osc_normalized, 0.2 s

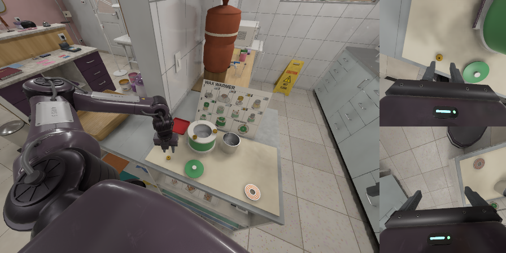R 457 -352 337, 0 0 -100, 0 100 0, 110. L 362 339 95, 0 0 -100, 50 -86 1, 36. Base. Head 34 48. Camera 120 44 689, 56 37 -74, 55 -83 0

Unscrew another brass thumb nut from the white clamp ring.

[0.000, 0.000, 0.000, 0.000, 0.000, 0.000, -1.00, 0.106, -0.070, 0.183, 0.011, 0.002, -0.546, 0.34, 0.000, 0.000, 0.000, 0.000, 0.000]
